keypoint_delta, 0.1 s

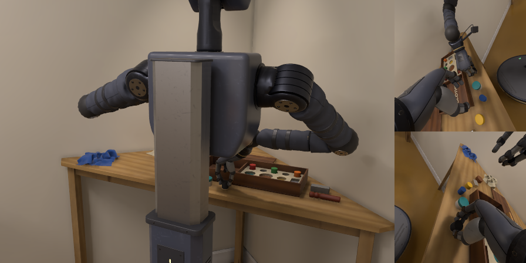R 115 514 1281, 0 100 0, -75 0 66, 19, tips 14 26 124, 25 60 126, 7 61 125, -10 41 57, -22 41 52. L -21 357 1364, 0 100 0, -96 0 27, 46, tips 15 -16 124, 23 -77 126, 6 -77 125, -10 -40 66, -21 -39 60. Base. Camera 550, 0 24 97, 100 -1 0

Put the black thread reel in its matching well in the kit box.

R500477500490501511512501491t502514497i498492497m500496498r500501499l500501498 L500500500504500498496500501t500500500i500500500m500500500r500500500l500500500 B500500500
